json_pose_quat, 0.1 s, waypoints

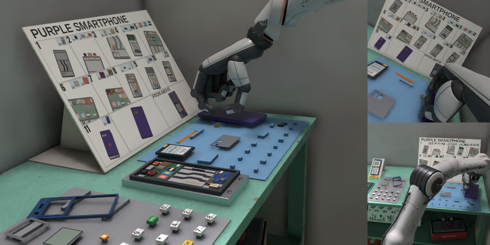R 708 -281 790, 2 19 -98, 100 -1 2, 5, tips 25 47 155, 25 86 157, 9 62 105, -14 57 93, -30 55 84. Base. Camera 281 654 1098, 47 -83 -30, -88 -47 -5
{"arm": {"position": [0.708, -0.281, 0.790], "rotation": [0.060, -0.707, -0.701, -0.074], "gripper": 0.005, "thumb": [0.025, 0.047, 0.155], "index": [0.025, 0.086, 0.157], "middle": [0.009, 0.062, 0.105], "ring": [-0.014, 0.057, 0.093], "little": [-0.030, 0.055, 0.084]}, "base": [0.000, 0.000, 0.000]}

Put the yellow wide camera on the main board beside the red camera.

{"arm": {"position": [0.707, -0.272, 0.781], "rotation": [0.059, -0.708, -0.700, -0.074], "thumb": [0.024, 0.048, 0.155], "index": [0.025, 0.085, 0.157], "ring": [-0.014, 0.058, 0.093]}}
